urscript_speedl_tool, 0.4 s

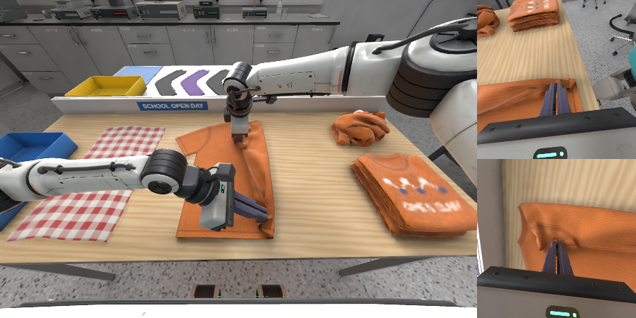R 3 397 455, 0 94 35, 1 35 -94, 4. L 58 400 164, 70 71 0, 1 0 -100, 5. Base. Head 0 49. Camera 427, 0 75 66, 100 0 0

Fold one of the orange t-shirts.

speedl(in_tool([-0.041, 0.003, 0.003, 0.01, 0.00, 0.00]), a=5) # right
rq_move(185) # right
speedl(in_tool([-0.027, 0.001, -0.026, 0.00, -0.08, 0.00]), a=5) # left
rq_move(199) # left
set_base([0.000, 0.000, 0.000])
set_head([0.00, 0.00])
